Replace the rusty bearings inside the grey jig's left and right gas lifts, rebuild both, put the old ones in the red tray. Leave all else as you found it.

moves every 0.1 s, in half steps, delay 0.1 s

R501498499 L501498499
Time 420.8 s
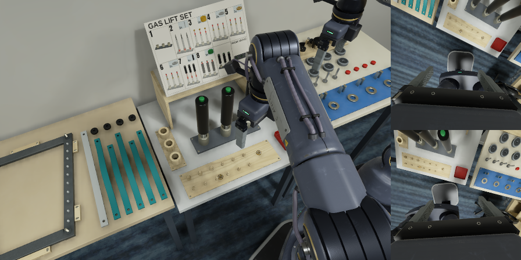C554 R591637411500600500573500568110e657590372 L531637349500600500573500568110e543588272

B503503495
B510512482
B520523465
R493500496 L493502496 B528533449
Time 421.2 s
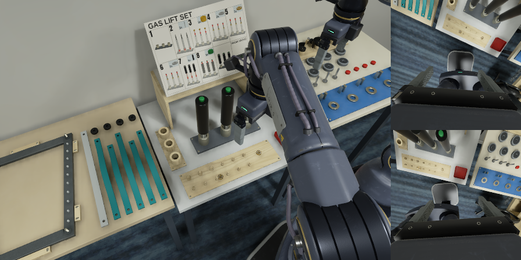C554 R591636412500600500577500564110e654590369 L528636353500600500577500564110e535588276

B534539439
B538542434
B539542433
B534538440
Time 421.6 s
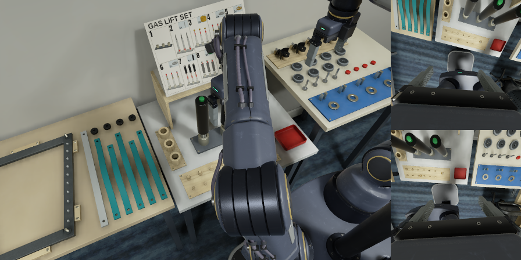C554 R588636415500600500587500548110e643590361 L515637368500600500587500549110e508588291

B526530453
B518520468
B508509484
hold
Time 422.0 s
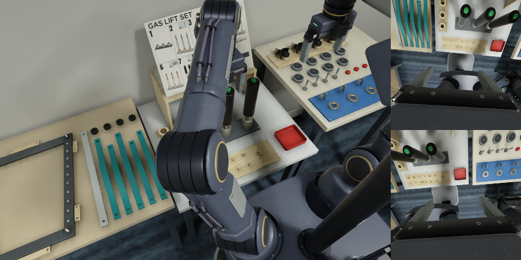C554 R586637417500600500592500539110e636590357 L509637378500600500592500539110e495588301

hold
hold
hold
hold
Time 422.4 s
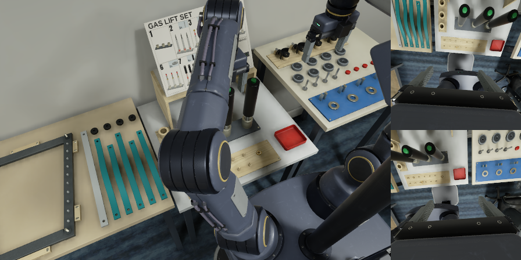C554 R587637417500600500592500539110e637590357 L510637378500600500592500539110e496588301

hold
hold
hold
hold
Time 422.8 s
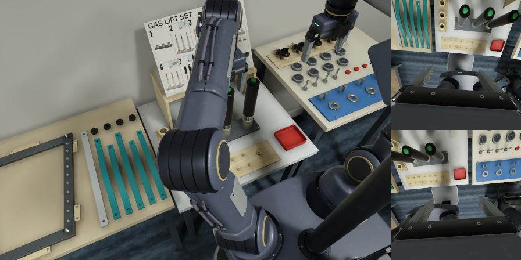C554 R587637416500600500592500539110e636590357 L510637378500600500592500540110e496588301

R477510499500500500460 L492524508503508497465
R450524501500500500460 L486552518509518493500
R425538504500500500460 L478578528513526488500
R412542505500500500460 L474590532516528487500
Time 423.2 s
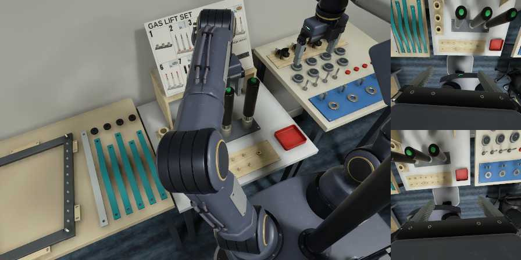C554 R578641417500600500592500539093e633591363 L507646381505600505596494529109e495588301

R403546503500500500460 L472600536517530485500
R403546503502500501460 L472598536519532486500
R403548503502500501465 L474600537522530489500
R403548504 L474600537523528490500
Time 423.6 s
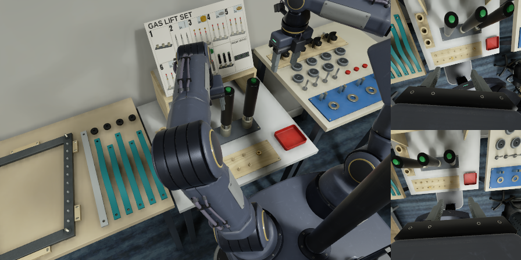C554 R557652419501600500592499539044e622593375 L502668390517597515598482505075e493589305

R404546506 L476600538525526491500
R403548505 L477602540527526492500
R404548506 L481598542531522493500
R405548504 L482594543536516497500
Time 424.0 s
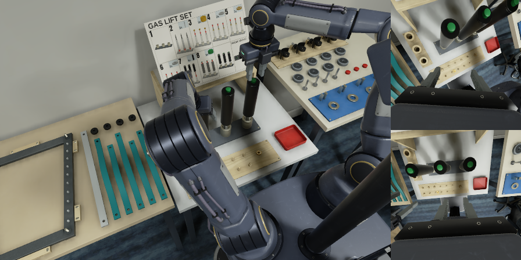C554 R536662420501600500592499539035e606598386 L497690399527591530596477483075e487593316

R407546505 L488582540539508501500
R407548505 L493572538539502501500
R406550507 L497556533538494503500
R407550505 L501540529537486504500
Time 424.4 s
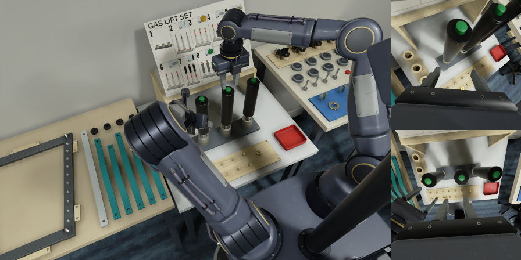C554 R516673422501600500592499539035e588607392 L494706407527581552595484475075e474601322

R410548504 L506524522536480508500
R416546504 L506514518534478507500
R440540503 L509502515530476506500
R467536502 L510496513529474508500
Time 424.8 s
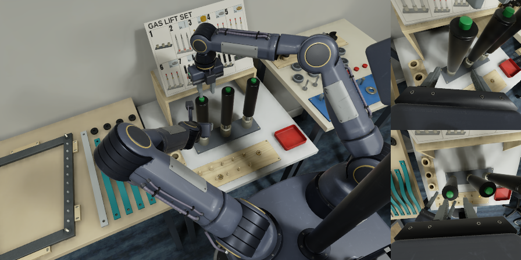C554 R498683423501600500592499539035e571618393 L495710411514567573599493488075e457616321

R488530502 L515490511527472507500
R500528500e499516513 L514486508526470506500
R503524499e504512512 L513484505527470507500
R503516499 L511484505525470508500
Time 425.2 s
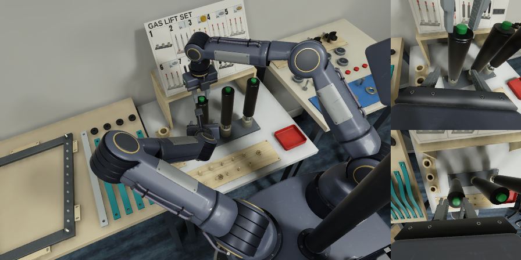C554 R497689423501600500592499539035e569622395 L497708413494551586600499508075e452628329

R503506499 L511484505525470508500
L510486506525470508500
R503506499 L504486517523472507500
L497486529519476506500e516548556
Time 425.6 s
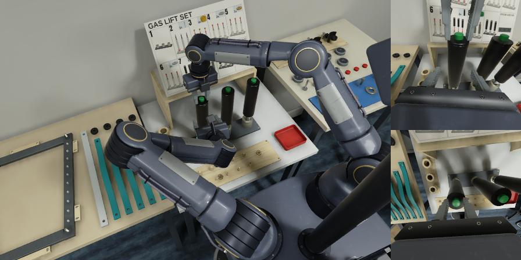C554 R496689423500600500592500539035e569622395 L499705415473535590596500529075e454639345

L487490547514486503500
L480496559
L477498560502498501500
L482496549
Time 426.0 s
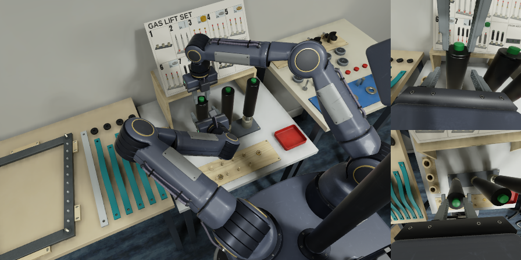C554 R496689423500600500592500539035e569622395 L495704426466529590594500535075e456643349

L491498527
hold
hold
hold
hold
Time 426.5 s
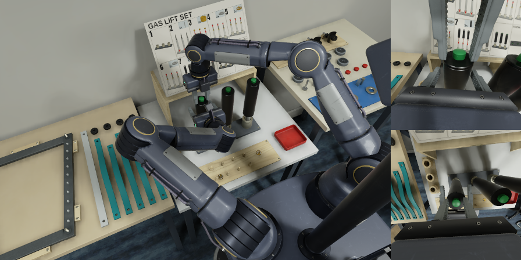C554 R496689423500600500592500539035e569622395 L494704430466529590594500535075e456642349

hold
L502498501
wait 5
L503498497
hold
hold
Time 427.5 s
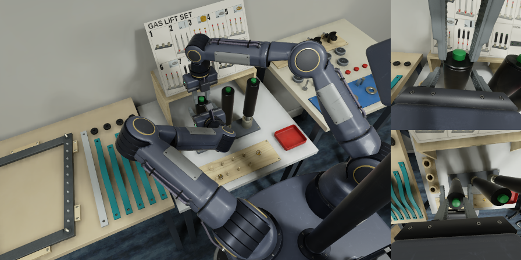C554 R496689423500600500592500539035e569622395 L494704430466529590594500535075e456642349

hold
R504500500
R504494502
hold
R503494499
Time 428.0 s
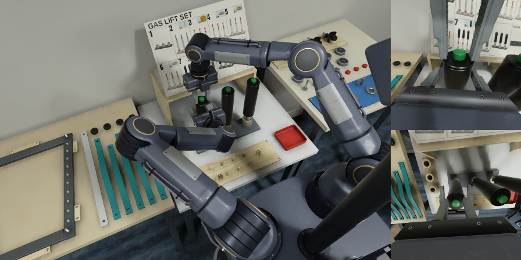C554 R497689424500600500592500539035e569622395 L494704430466529590594500535075e456642349

R503496497500500500465 L503496499500500500460
L503498499500500500460
L503498499500500500460
hold
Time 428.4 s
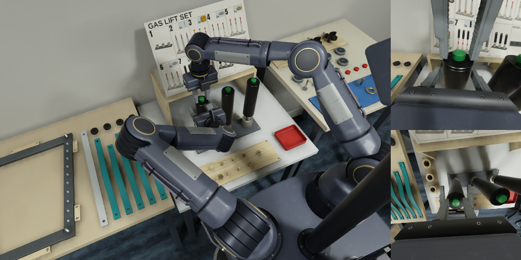C554 R497689423501600500592499539019e569622395 L494704430466529589594500535071e457642349

L503498499500500500460
L503500499500500500460
L503498499500500500490
L501498498499500502490
R503498499 L503500499499500502490
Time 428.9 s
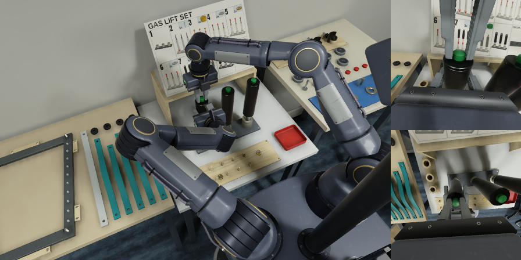C554 R497689423501600500592499539019e569622395 L494704430466530589594500535050e457642349

R503490499
R503482499 L503502499500500500500e494510500
R501474498
R502476496
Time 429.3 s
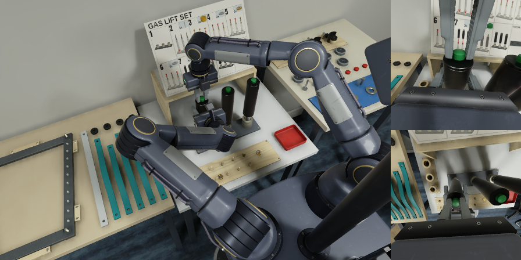C554 R497686424500600500592500539019e569621394 L494704430466529589594500535050e456643349

R503476499
R503472499
R503482499
R503492499
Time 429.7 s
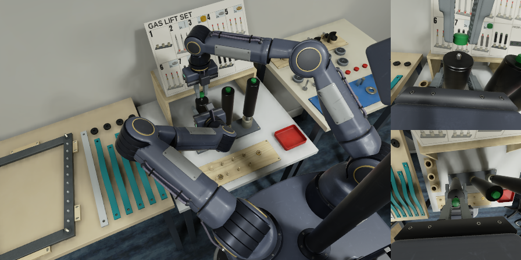C554 R497681423500600500592500539019e569620393 L494704430466529589594500535050e456643349

hold
hold
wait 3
R505498498
hold
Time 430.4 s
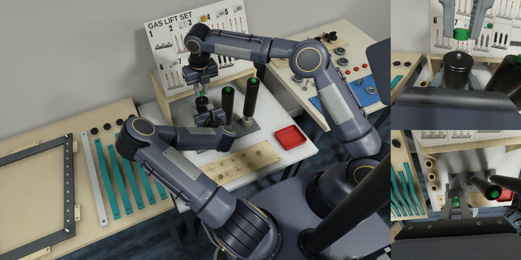C554 R497681423501600500592499539019e569620393 L494704430466529589594500535050e456643349

hold
hold
R528500501
R558502502
